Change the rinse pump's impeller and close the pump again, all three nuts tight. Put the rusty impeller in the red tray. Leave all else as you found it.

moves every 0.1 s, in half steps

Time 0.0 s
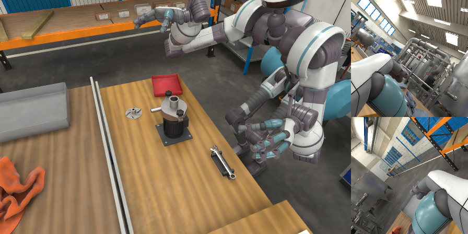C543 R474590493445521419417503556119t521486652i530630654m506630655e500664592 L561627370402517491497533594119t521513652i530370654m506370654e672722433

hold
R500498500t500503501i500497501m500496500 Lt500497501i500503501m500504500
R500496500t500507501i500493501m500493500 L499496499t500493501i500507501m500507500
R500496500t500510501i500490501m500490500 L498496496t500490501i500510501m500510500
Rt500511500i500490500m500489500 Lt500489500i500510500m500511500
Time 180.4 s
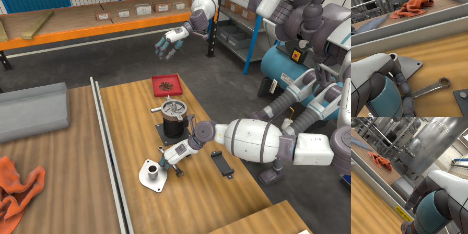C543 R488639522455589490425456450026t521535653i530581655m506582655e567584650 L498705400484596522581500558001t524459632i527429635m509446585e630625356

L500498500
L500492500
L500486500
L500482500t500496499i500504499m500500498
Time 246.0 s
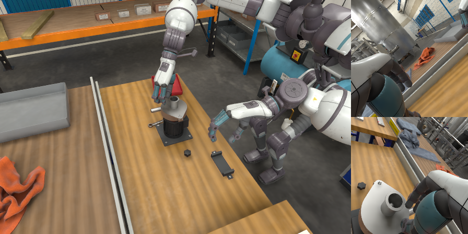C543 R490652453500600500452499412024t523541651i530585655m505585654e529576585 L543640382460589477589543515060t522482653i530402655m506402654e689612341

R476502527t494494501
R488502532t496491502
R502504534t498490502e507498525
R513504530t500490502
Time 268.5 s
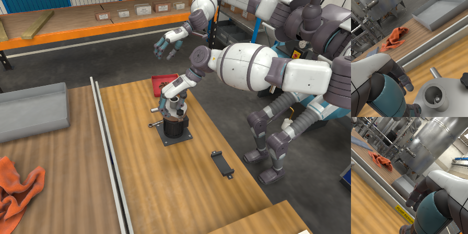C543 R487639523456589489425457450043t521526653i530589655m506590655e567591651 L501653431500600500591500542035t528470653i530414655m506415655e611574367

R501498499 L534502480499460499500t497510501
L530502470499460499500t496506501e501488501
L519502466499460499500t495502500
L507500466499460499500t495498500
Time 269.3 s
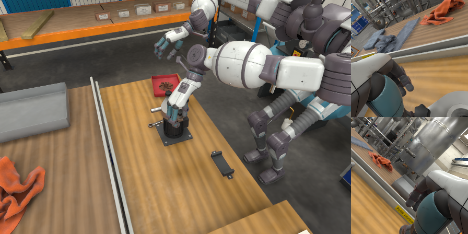C543 R488639522456589489425457450043t521526653i530589655m506590655e567590651 L505654419500600500552500585042t512477653i530414655m506415655e608573371

L473500506497460500500t508488499e451496545
L478500521499458499500t512491500
L489500533500458500500t513498501
L502502537499460499500t511506502
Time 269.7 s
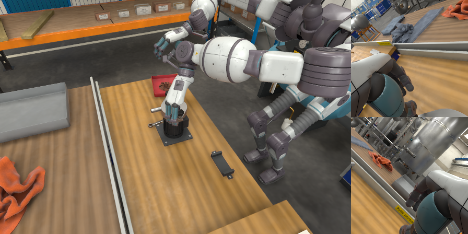C543 R487640522456589490425457450043t521526653i530589655m506590655e567590650 L502653422500600500526500597023t524458651i530414655m506415655e599573379

L519504533499460499500t506511503e464506537
L530504527499460499500t501513503e476502527
L538502515500462500500t496512502e488484519
L541502505499464499500t493511501e496476513
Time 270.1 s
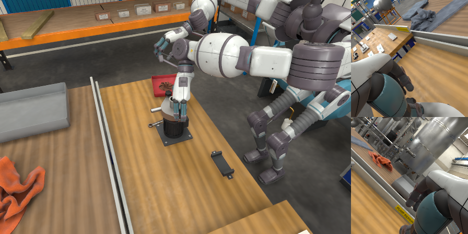C543 R487640523456589489424457450043t521526653i530589655m506590655e567590651 L508653427499600500497500600038t532473654i530414655m506415655e593573384

L536500490499478499500e507474501
L527504482500492497500t491500500
L516502482t491495499
L507502490t492491499
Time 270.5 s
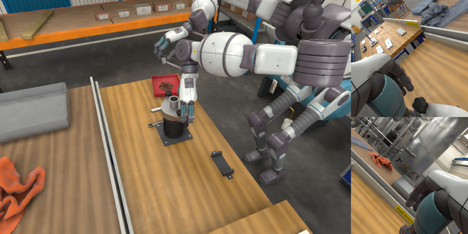C543 R488639523456589489425457450043t521526653i530589655m506590655e567590651 L513654424500600500490500600045t520480654i530414655m506415655e595570383

Lt495489499
Lt499490499
L499500499t501491499
L499500486t503492499
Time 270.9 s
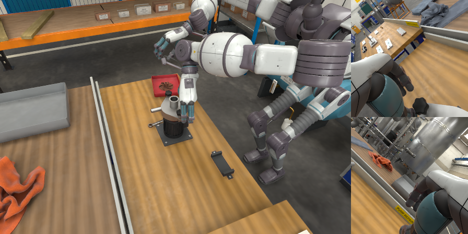C543 R487639523456589489425457450043t521526653i530589655m506590655e567590651 L513654424501600500490500600037t516472653i530414655m506415655e595570383

L497500473t504493499
L487502470t506494499
L477502474t507494499
L468502488t508496500
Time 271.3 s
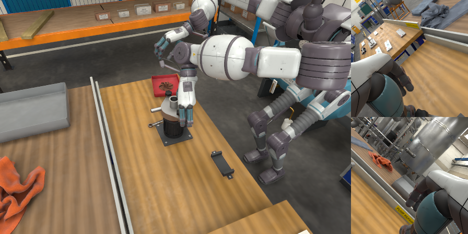C543 R488639522456589489425457450043t521526653i530589655m506590655e567590651 L511653418501600500490500600029t517464651i530414655m506415655e597571382

L465502500t509501501
L467502513t508505502
L473502524t506508502e477496528
L488502532t503510502e481496524
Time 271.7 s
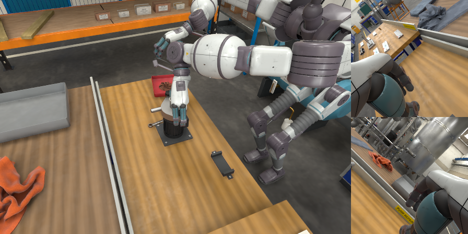C543 R487639522456589490425457450043t521526653i530589655m506590655e567590651 L505654421501600500490500599028t527463652i530414655m506415655e593571386

L499502534t499511502e485496519
L512502532t496510502e492502509
L521500524t494509501e503500497
L529502513t492508501e511498488
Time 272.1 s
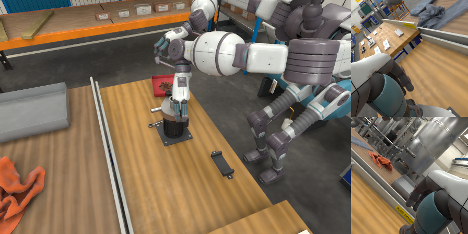C543 R487640523456589489425457450043t521526653i530589655m506590655e567590651 L507654426500600500490500600039t528474654i530414655m506415655e591571388

L534502501t491504500e516496482
L530500487t492499499e517494481
L523498478t494496499
L510500471t497494499
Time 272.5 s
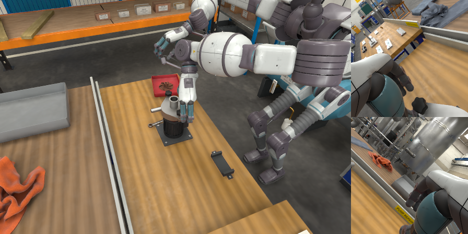C543 R488639523456589489425457450043t521526653i530589655m506590655e567590651 L513654424500600499490501600043t517478654i530414655m506415655e595570384

L500502467t500492499
L487502472t502491499
L476502476t505490499
L468502485t509489500
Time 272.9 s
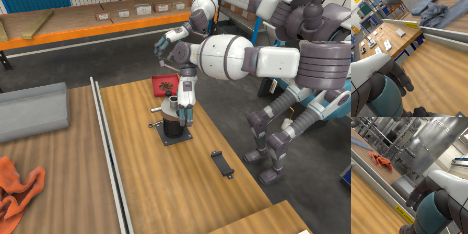C543 R488639523456589489425457450043t521526653i530589655m506590655e567590651 L511654419501600500491500600042t507477652i530414655m506415655e596571382

L463500493t514488500
L463500505t518487500
L463500518t522486501e477498528
L462500530t528487501e471500536
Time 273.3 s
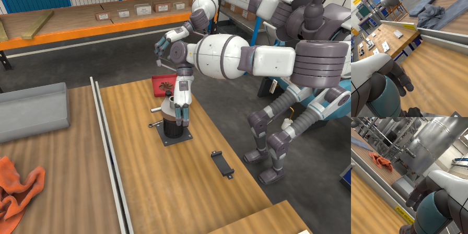C543 R488639522456589489425457450043t521526653i530589655m506590655e567590650 L508654421502600500493501600032t497467649i530414655m506415655e594572385

L464498543t532491502e468502539
L481498545t536496503e480494528
L498498541t539503504e487482523
L497498530t539511505e491482519
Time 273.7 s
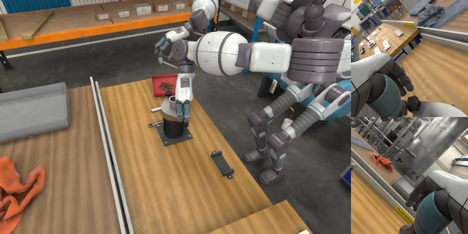C543 R488639522456589490425457450043t521526653i530589655m506590655e567590650 L510654427501600499492501600017t507452648i530414655m506415655e592570388

L486496522t535517505
Lt534510501
Lt505506501
Lt503511502
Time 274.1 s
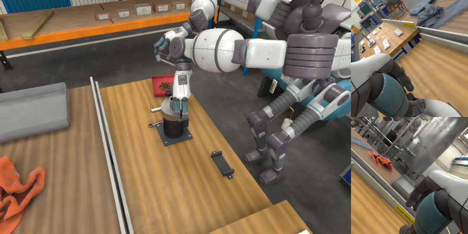C543 R487639523456589489425457450043t521526653i530589655m506590655e567590651 L507654429500600500491500600031t540466652i530414655m506415655e590569390

Lt497511503
Lt495509502
Lt492508502
Lt490508501
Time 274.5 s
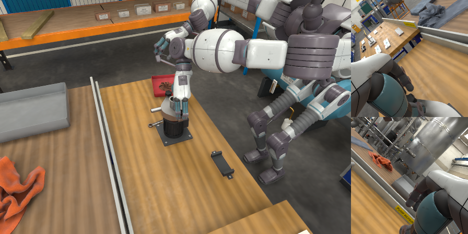C543 R487639522456589489425457450043t521526653i530589655m506590655e567590651 L507653429500600500490500599035t535470654i530414655m506415655e591569390

Lt485502501i500502500m500502500
Lt488495500i500505500m500506500
L500504506500504500500t492494500i500505500
Lt497492499i500505500m500506500
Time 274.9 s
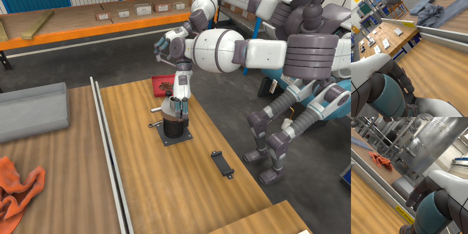C543 R487639523456589489425457450043t521526653i530589655m506590655e567590651 L507654430500600500491500600026t522466654i530419655m506420655e590569390

L500500500t499494500i500505500m500506500
Lt500499500i500505500m500500499
Lt500494498i500503499m500502499
Lt501481494i500510496m500506497
L500500500500506500500t502475492i500514495m500509497
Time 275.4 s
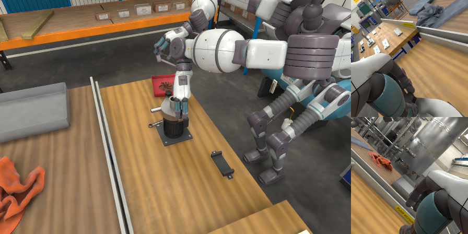C543 R487639523456589489425457450043t521526653i530589655m506590655e567590651 L507654430500600500491500600021t522463653i530422655m506422655e590569390

L500500500500534500500
L501498501500570500500e539482460
L501498501500588500500t502476492i499515495m501509497
L501500501501594501500t502473490i499517494m501510496e565484437
